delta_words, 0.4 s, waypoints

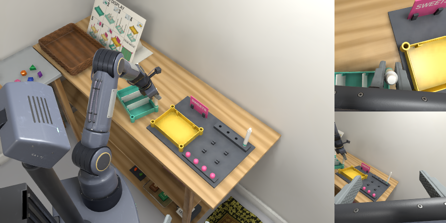R 53 881 296, 37 7 93, 85 -43 -31, 110. L -48 1213 1038, 42 89 19, 42 0 -91, 17. Base. Camera 1327, 0 79 61, 100 0 0

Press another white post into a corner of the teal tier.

R right 0 tipaway 0 L down 2 tipaway 0 open 17 B500500500
